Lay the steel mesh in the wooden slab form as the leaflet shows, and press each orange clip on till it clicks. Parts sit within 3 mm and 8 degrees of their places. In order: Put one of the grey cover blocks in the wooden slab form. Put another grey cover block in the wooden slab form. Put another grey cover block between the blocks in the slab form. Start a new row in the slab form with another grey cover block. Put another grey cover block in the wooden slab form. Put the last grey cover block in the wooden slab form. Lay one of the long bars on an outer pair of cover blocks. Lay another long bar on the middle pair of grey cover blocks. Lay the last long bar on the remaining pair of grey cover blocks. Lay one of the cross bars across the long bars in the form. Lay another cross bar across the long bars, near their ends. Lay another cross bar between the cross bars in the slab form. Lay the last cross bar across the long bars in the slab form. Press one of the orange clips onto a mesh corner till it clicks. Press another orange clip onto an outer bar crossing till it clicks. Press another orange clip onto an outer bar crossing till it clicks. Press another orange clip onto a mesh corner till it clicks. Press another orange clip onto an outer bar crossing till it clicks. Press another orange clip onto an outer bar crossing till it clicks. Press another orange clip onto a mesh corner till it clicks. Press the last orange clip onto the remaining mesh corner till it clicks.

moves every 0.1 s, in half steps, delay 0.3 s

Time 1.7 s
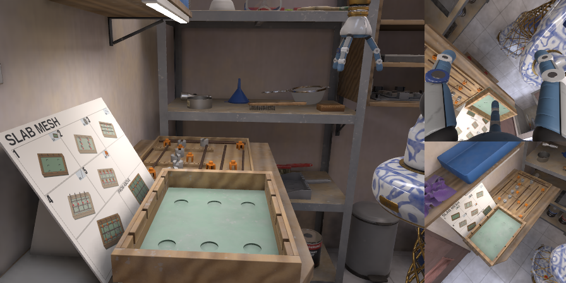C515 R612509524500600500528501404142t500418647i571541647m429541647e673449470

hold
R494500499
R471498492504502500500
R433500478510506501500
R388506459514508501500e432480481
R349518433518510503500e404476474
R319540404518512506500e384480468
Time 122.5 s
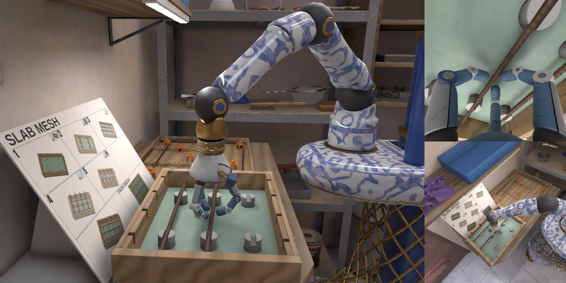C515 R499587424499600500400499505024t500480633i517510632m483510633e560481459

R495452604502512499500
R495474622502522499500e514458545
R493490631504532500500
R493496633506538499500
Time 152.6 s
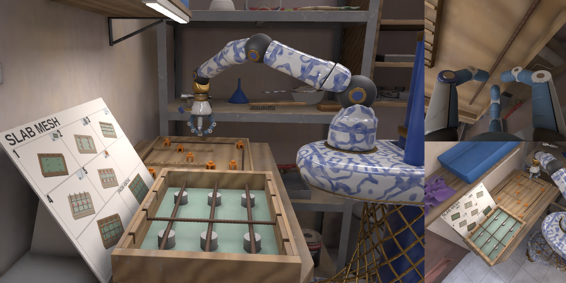C515 R490585598500600502506498600022t500479632i515509632m484509632e540496538

R500502500m498501501
R500512500
R500524500
R500530500
R500530500
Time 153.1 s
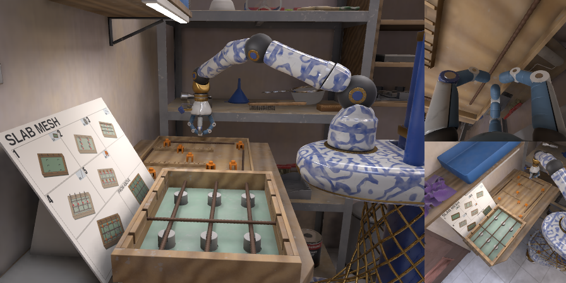C515 R490585598500600502506498600019t500482632i515509632m485509632e540496538

R500528500500498500500
R502526499
hold
R500504500
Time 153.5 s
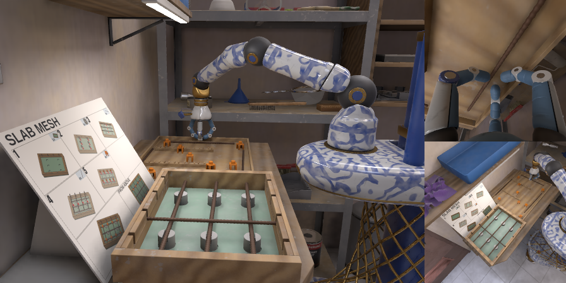C515 R490591598501600502506498600021t500481633i516509632m484509632e539500539

hold
hold
Rt500504500i498498500m502498500
Rt500505500i496498500m504497500
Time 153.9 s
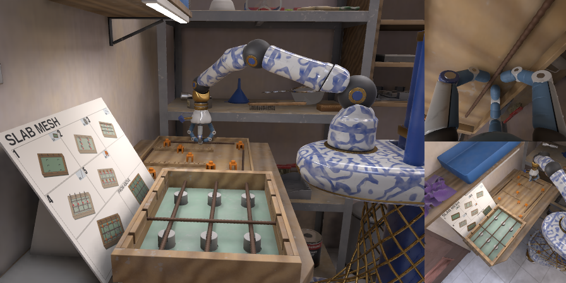C515 R490594598501600502505498600021t500482632i516509632m484509632e539500539

Rt500505500i496498500
Rt500502500i496498500m504498500
Rt500498500i496498500m504498500
Ri496497500m504498500
Ri496497500m504497500
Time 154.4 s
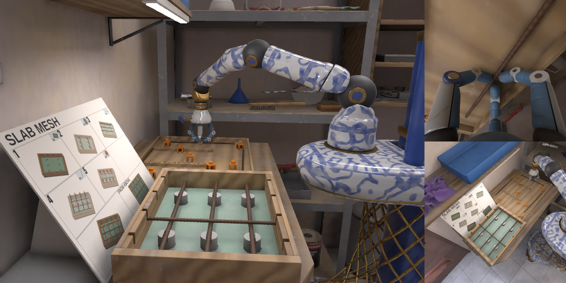C515 R490594597501600502505498600013t500486632i513508632m488507632e539500539

Ri496497500m504497500
Ri496497500m504497500
Ri496497500m504497500
Rt500505498i495497496m505497496
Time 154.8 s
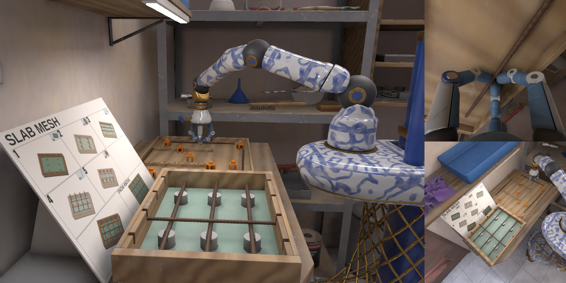C515 R490594598501600502505498600008t500484632i509505633m492505633e539500539

Rt500504498i496498496
Rt500505498i495498496
Rm505498496
hold
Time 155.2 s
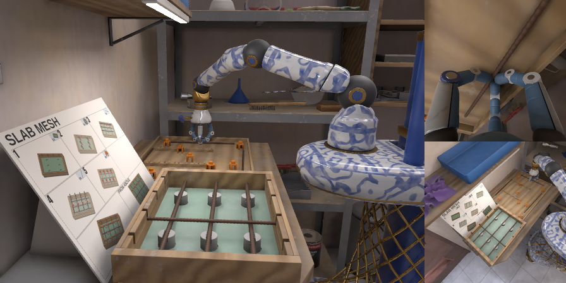C515 R490594598501600502505498600004t500484633i507503633m493503633e539500539

hold
R501480497
R501458494
R502430480
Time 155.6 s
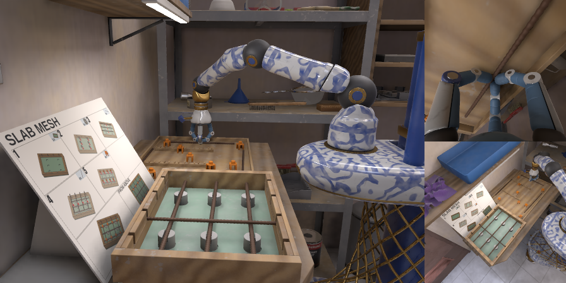C515 R490594597501600502505498600004t500485632i507504633m493504633e539500539

R502416461
R505422431
R507442409
R511464388
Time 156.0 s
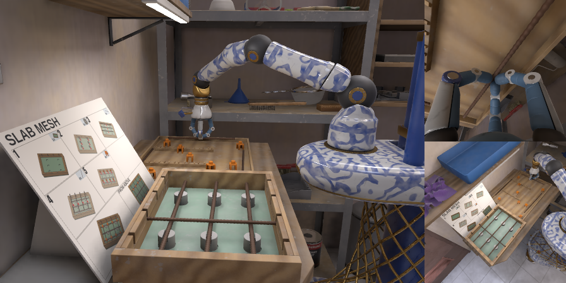C515 R491584595500600502505498600004t500485632i507504633m493504633e541491534

R512482373
R512494366
R512498366e523462415
R513498368
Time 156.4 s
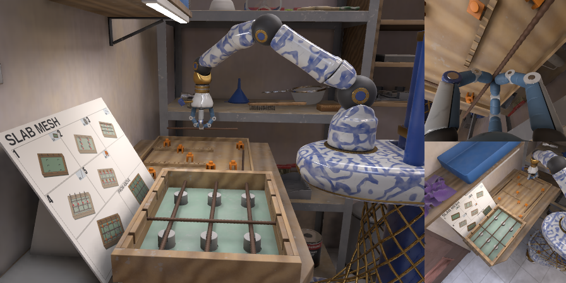C515 R492574575500600502505498600004t500485632i507504633m493504633e545477518

R512498366
R513498368
R513500368
R512500371
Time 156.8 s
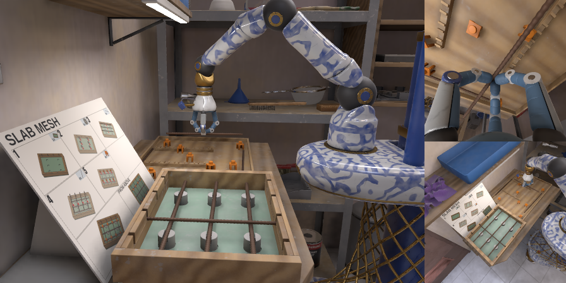C515 R495573548499600502505498600004t500485632i507504633m493504633e552469502

R512500371
R514498370
R513498368
R513500368
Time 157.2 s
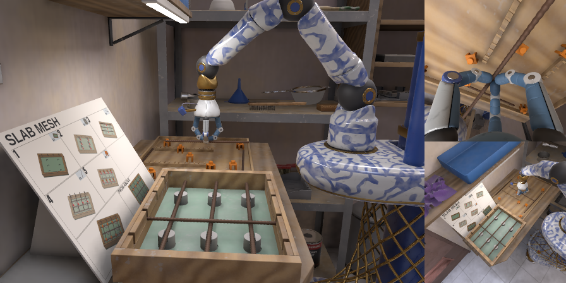C515 R497573521499600502505498600004t500485632i507504633m493504633e559465489

R514500370
R514500370e528506443
R512500371
R510506379
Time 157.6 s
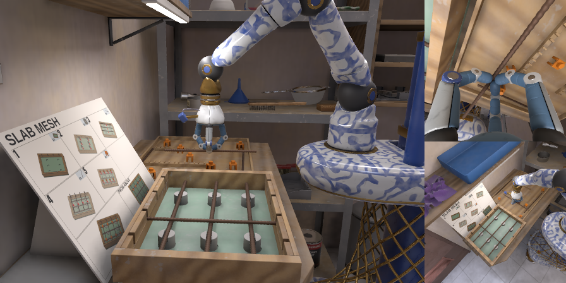C515 R500573493499600502505498600004t500486632i507504633m493504633e566464478

R511512395
R510518424
R506522449
R503516477
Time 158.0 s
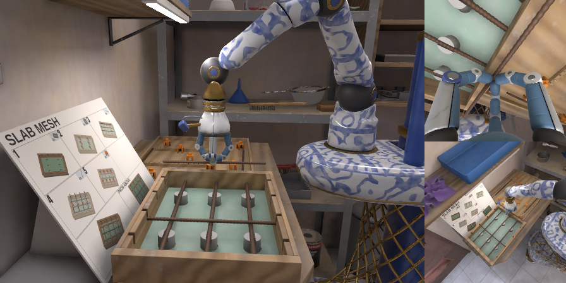C515 R502574467499600502505498600004t500486632i507504633m493504633e570467467

hold
hold
hold
R498502504499496503500
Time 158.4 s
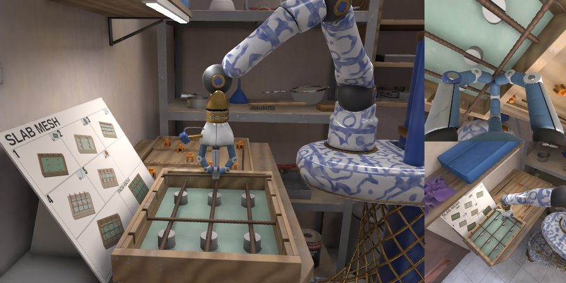C515 R503578458499600502505498600004t500486632i507504633m493504633e570469463

R496508505500492507500
R498518504
R500526500
R500526500
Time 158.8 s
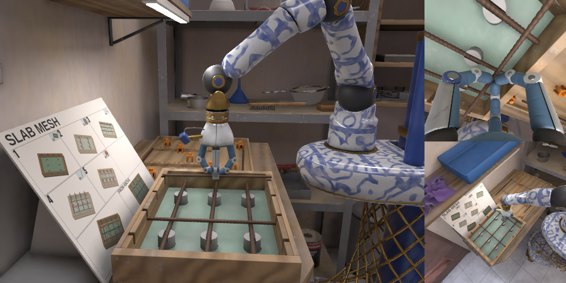C515 R503578459498600501503499600004t500486632i507504633m493504633e570468464

R501522502
R501512502
hold
hold
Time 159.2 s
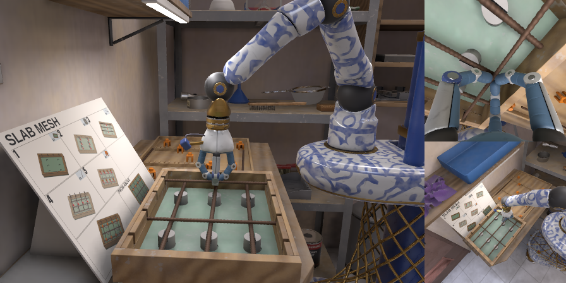C515 R502583459496600501502499600004t500486632i507504633m493504633e568471463

hold
R500500500t500501501i498498499m503499499
R500502500t500491508i510505507m490506507
Rt500478513i525514513m475515513
Rt500473512i531517513m470517512
